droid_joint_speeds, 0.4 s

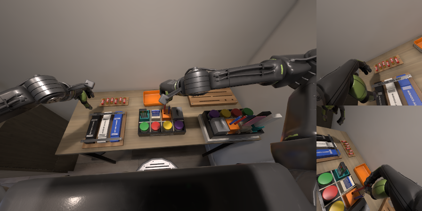R joints 98 42 -102 133 52 -65 72, 400 -58 214, 4 2 -100, 87 49 4, 0, tips 15 39 125, 24 53 126, 7 54 126, -10 40 61, -21 38 56. L joints 75 77 -79 131 50 -77 73, 423 313 201, 0 0 -100, -97 -25 0, 57, tips 15 -10 124, 24 -83 126, 7 -83 125, -10 -41 66, -22 -39 60. Torso joints 463. Base. Head -3 56. Camera 94 -3 620, 56 -3 -83, -6 -100 0

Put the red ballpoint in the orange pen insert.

[-0.03, -0.01, -0.03, 0.04, -0.12, -0.04, 0.05, 1.00, 0.000, 0.000, 0.000, 0.000, 0.000, 0.000, 0.000, 0.000, 0.000, 0.000, 0.000, 0.000, 0.000, 0.000, 0.000, 0.00, 0.00, 0.00, 0.00, 0.00, 0.00, 0.00, 0.40, 0.000, 0.000, 0.000, 0.000, 0.000, 0.000, 0.000, 0.000, 0.000, 0.000, 0.000, 0.000, 0.000, 0.000, 0.000, 0.000, 0.000, 0.000, 0.000, 0.00, 0.00]
